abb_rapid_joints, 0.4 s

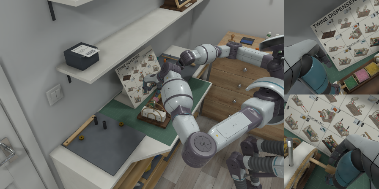R joints 115 19 -80 100 54 -72 64, 756 187 58, -7 15 -99, 93 36 -1, 31, tips 21 33 153, 30 84 155, 6 84 154. L joints 113 86 -63 124 66 -75 53, 656 452 184, 7 -1 -100, -97 -24 -7, 35, tips 21 -20 153, 21 -96 155, 8 -54 93. Torso joints 291. Base. Camera -92 1229 1034, 57 -53 -63, -69 -73 -1
T_ROB_R: MoveAbsJ [114.9,18.8,-79.9,99.7,53.7,-71.8,63.7], vmax, fine, tool0;
T_ROB_R: g_MoveTo 30.8;
T_ROB_R: Set_thumb [21.4,32.5,152.9];
T_ROB_R: Set_index [30.1,83.7,154.6];
T_ROB_R: Set_middle [5.5,83.7,154.1];
T_ROB_L: MoveAbsJ [113.2,86.3,-63.5,123.8,66.2,-75.2,53.2], vmax, fine, tool0;
T_ROB_L: g_MoveTo 34.7;
T_ROB_L: Set_thumb [21.4,-20.2,153.4];
T_ROB_L: Set_index [21.4,-96.2,154.7];
T_ROB_L: Set_middle [8.2,-54.3,92.9];
Set_torso [290.8];
Set_base [0.0,0.0,0.0];

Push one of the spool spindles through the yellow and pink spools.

T_ROB_R: MoveAbsJ [114.7,18.8,-80.0,99.6,53.6,-71.6,63.7], vmax, fine, tool0;
T_ROB_R: g_MoveTo 31.1;
T_ROB_R: Set_thumb [21.5,32.2,152.9];
T_ROB_R: Set_index [30.1,83.8,154.6];
T_ROB_R: Set_middle [5.6,83.0,154.0];
T_ROB_L: MoveAbsJ [112.2,76.8,-70.4,123.3,58.2,-79.6,65.4], vmax, fine, tool0;
T_ROB_L: g_MoveTo 34.9;
T_ROB_L: Set_thumb [21.5,-20.1,153.4];
T_ROB_L: Set_index [21.3,-96.7,154.7];
T_ROB_L: Set_middle [8.2,-54.4,93.0];
Set_torso [292.4];
Set_base [-0.1,0.0,0.0];
